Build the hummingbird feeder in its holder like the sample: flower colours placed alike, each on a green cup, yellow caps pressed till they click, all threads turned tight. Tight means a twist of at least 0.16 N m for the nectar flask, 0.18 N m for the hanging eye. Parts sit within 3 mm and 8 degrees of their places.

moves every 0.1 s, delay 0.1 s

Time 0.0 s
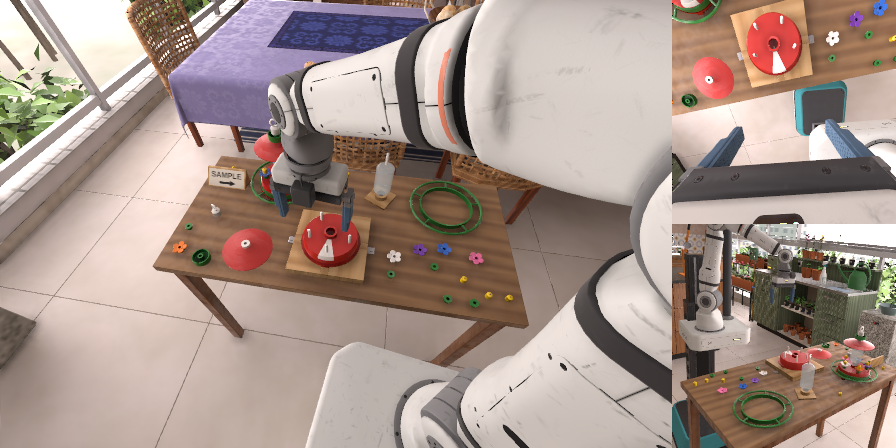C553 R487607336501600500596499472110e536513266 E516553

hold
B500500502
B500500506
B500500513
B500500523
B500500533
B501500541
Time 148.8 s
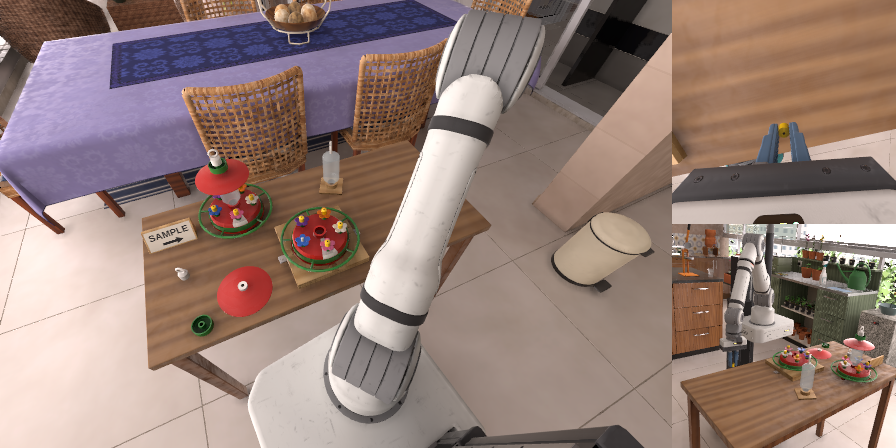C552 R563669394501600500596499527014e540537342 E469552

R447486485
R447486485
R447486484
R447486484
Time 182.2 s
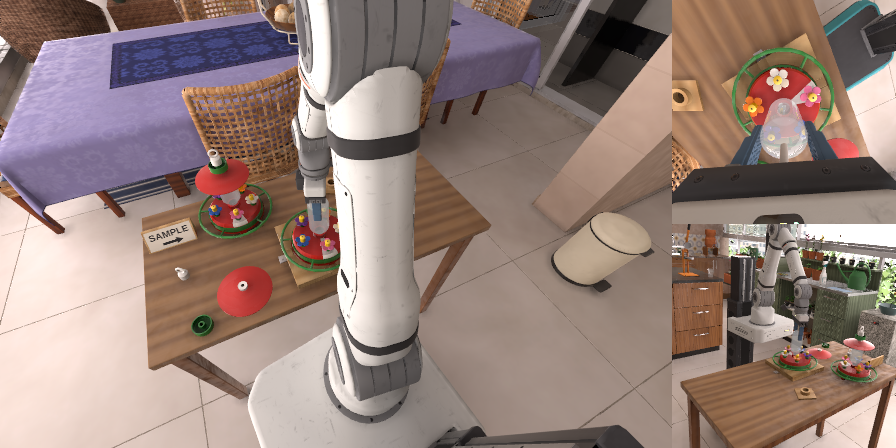C552 R485644377501600499491499400055e502518314 E469552

R500501501501559501500
R500501500501549501500
R500501500500536500500
R501501501500521500500
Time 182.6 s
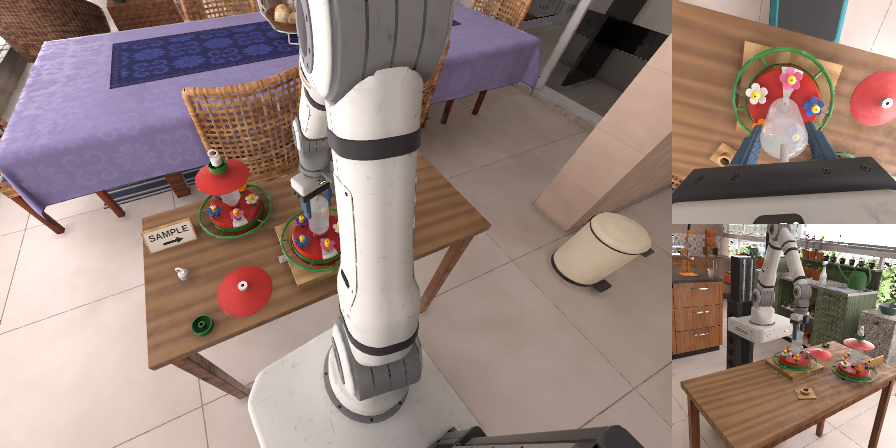C552 R485644377500600500422500438055e502518314 E469552

hold
hold
R501500501500502500514
hold
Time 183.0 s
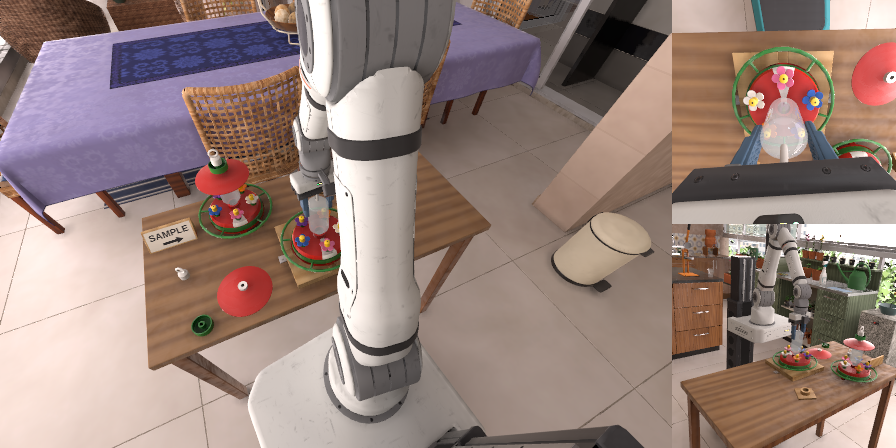C552 R485644377500600500412500452055e502518314 E469552

R501498501
R500496500
R500489499
R500481500
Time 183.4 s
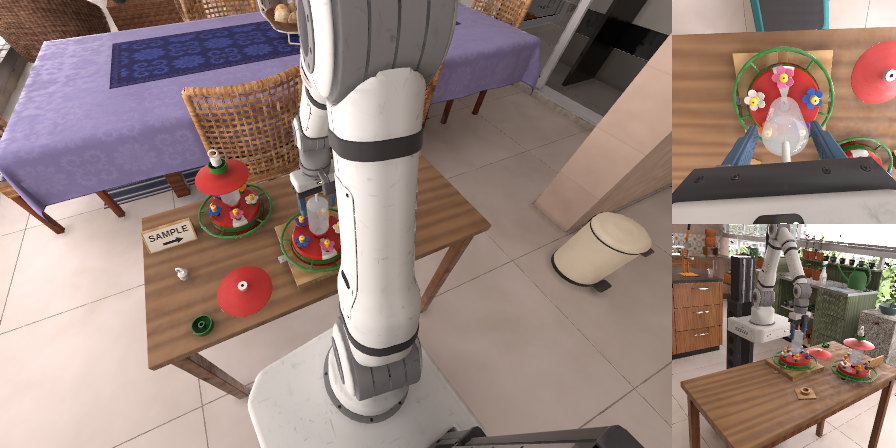C552 R485643377500600500411500454069e503518314 E469552

R500470500
R500461500
R500461499
R500467500
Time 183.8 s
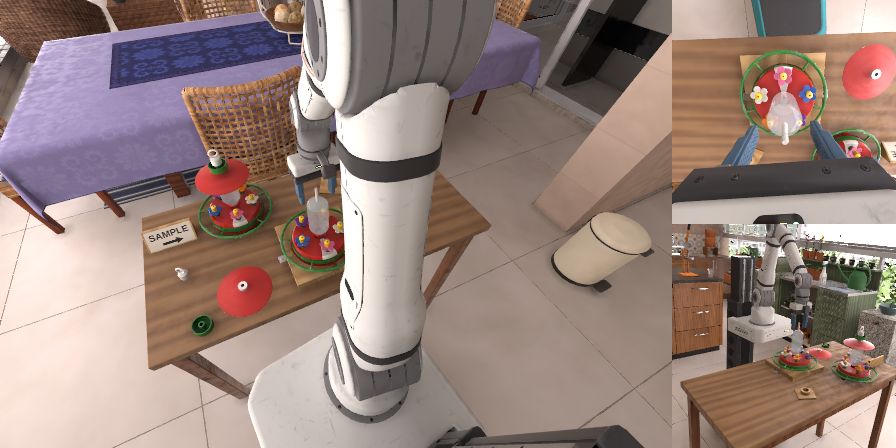C552 R485629377500600500411500454069e505515306 E469552

R500477500
R500485500
hold
R500498500
